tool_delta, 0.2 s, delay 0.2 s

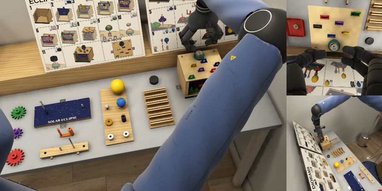R 165 923 900, 0 100 0, -99 0 -16, 37, tips 0 -31 161, 15 28 162, -15 29 162. Base. Camera 1096, -5 81 58, 100 6 0

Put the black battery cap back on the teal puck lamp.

R500500500500500500615t500441517i500557517m500556516 B500500500
